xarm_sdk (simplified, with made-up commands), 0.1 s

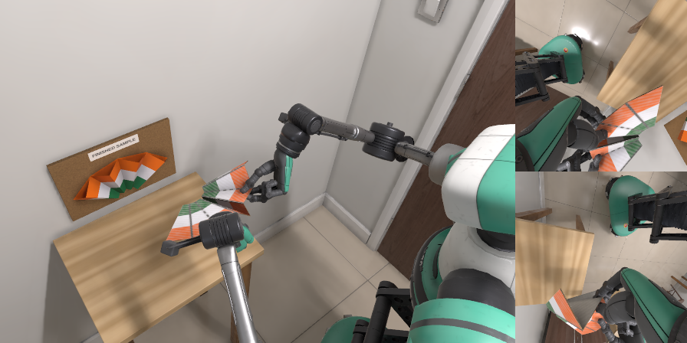R 545 0 274, 62 69 -37, -53 2 -85, 0, tips 14 41 124, 23 50 125, 6 51 125, -10 43 56, -22 42 50. L 556 97 269, 53 -76 -36, 42 -13 90, 0, tips 14 -43 124, 24 -52 124, 6 -53 126, -10 -43 56, -22 -42 51. Base. Camera 292 558 1002, 26 -63 -73, -90 -44 6
right.set_servo_cartesian([544.8, 0.2, 273.8, -113.5, 22.1, -51.5])
right.set_gripper_position(0)
right.move_thumb(13.7, 40.6, 123.6)
right.move_index(22.9, 50.1, 125.4)
right.move_middle(5.7, 51.4, 125.0)
right.move_ring(-10.2, 43.0, 55.8)
right.move_little(-21.8, 41.9, 50.5)
left.set_servo_cartesian([556.4, 97.4, 269.1, 112.0, 14.7, 40.8])
left.set_gripper_position(0)
left.move_thumb(13.6, -42.6, 124.0)
left.move_index(23.7, -52.4, 124.4)
left.move_middle(5.7, -53.2, 125.5)
left.move_ring(-10.1, -43.4, 55.7)
left.move_little(-21.9, -42.0, 50.5)
base.move(0.0, 0.0, 0.0)

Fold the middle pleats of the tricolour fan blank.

right.set_servo_cartesian([549.8, -20.9, 271.2, -110.8, 24.6, -43.9])
right.move_thumb(18.2, 72.6, 106.6)
right.move_index(18.3, 31.2, 115.6)
right.move_middle(4.9, 36.9, 116.6)
right.move_ring(-10.4, 43.2, 55.5)
right.move_little(-21.4, 41.9, 50.5)
left.set_servo_cartesian([557.1, 108.8, 256.8, 107.7, 13.9, 36.3])
left.set_gripper_position(1)
left.move_thumb(18.3, -75.7, 106.0)
left.move_index(20.6, -40.5, 119.5)
left.move_middle(4.6, -32.3, 112.5)
left.move_ring(-10.2, -43.6, 55.6)
left.move_little(-21.5, -42.0, 50.5)
base.move(0.0, -0.1, 0.0)
